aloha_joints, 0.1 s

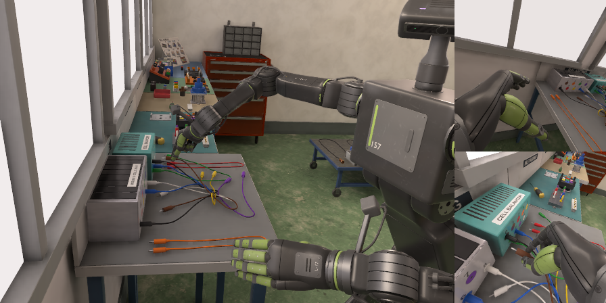R joints 94 64 -111 94 -133 85 -31, 527 -505 113, 44 -10 -89, -22 -98 0, 2, tips 16 35 124, 16 57 125, 6 45 63, -10 43 56, -22 42 51. L joints 31 50 -27 99 102 -43 14, 526 162 191, -2 -85 -53, -96 17 -23, 96, tips 15 12 123, 21 -106 124, 4 -106 125, -13 -107 122, -28 -104 102. Torso joints 457. Base. Camera 833 653 602, -37 -86 -36, -92 38 6
[0.546, 0.871, -0.464, 1.728, 1.776, -0.743, 0.237, 1.00, 0.015, 0.012, 0.123, 0.021, -0.106, 0.124, 0.004, -0.106, 0.125, -0.013, -0.107, 0.122, -0.028, -0.104, 0.102, 1.644, 1.126, -1.939, 1.634, -2.325, 1.478, -0.535, 0.02, 0.016, 0.035, 0.124, 0.016, 0.057, 0.125, 0.006, 0.045, 0.063, -0.010, 0.043, 0.056, -0.022, 0.042, 0.051, 0.457, 0.000, 0.000, 0.000]

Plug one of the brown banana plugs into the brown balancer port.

[0.547, 0.871, -0.464, 1.728, 1.776, -0.743, 0.237, 1.00, 0.015, 0.012, 0.123, 0.021, -0.106, 0.124, 0.004, -0.106, 0.125, -0.013, -0.107, 0.122, -0.028, -0.104, 0.102, 1.632, 1.174, -1.927, 1.526, -2.323, 1.399, -0.612, 0.01, 0.016, 0.042, 0.122, 0.017, 0.050, 0.122, 0.006, 0.045, 0.063, -0.011, 0.042, 0.056, -0.021, 0.042, 0.051, 0.457, 0.000, 0.000, 0.000]
